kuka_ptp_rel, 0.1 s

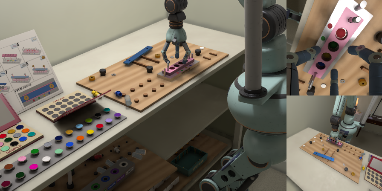R joints 3 25 124 0 26 -4, 371 -18 66, -5 0 -100, 100 2 -5, 65, tips 0 -41 147, 35 20 146, -35 20 147. Torso joints 277. Base. Camera -527 1275 779, 56 -66 -50, -77 -64 -1

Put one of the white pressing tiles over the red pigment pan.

PTP_REL {A1 0.25, A2 -1.04, A3 -0.08, A4 0.02, A5 1.11, A6 -0.52}
GRIP(43.2)
SET_thumb({thumb_x 0.0, thumb_y 3.5, thumb_z 0.0})
SET_index({index_x -2.5, index_y -1.5, index_z 0.0})
SET_middle({middle_x 2.8, middle_y -1.7, middle_z 0.0})
